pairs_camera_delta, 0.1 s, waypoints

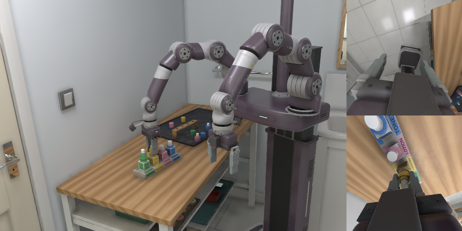R -98 163 1520, 5 95 32, 58 23 -78, 31. L 173 169 1120, 5 94 32, -58 -24 78, 94. Base. Camera 742, -5 -94 -32

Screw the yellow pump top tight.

R: position x=-1 y=+0 z=+0 rotation rx=+0.2 ry=+0.3 rz=+0.6 grip=+9 | L: position x=+0 y=+0 z=+1 rotation rx=+0.0 ry=+0.0 rz=+0.1 | base forward=+0 left=+0 turn_left=+0.0
